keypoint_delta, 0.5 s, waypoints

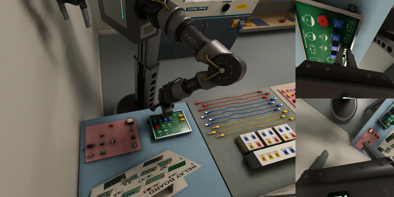R -285 300 626, 0 100 0, 88 0 -47, 110. L 140 761 450, 7 100 1, -24 0 97, 12. Camera 813, 4 80 60, 100 -5 0

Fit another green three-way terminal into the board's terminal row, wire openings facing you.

R500500499501500501500500501 L500498500496500514502500485
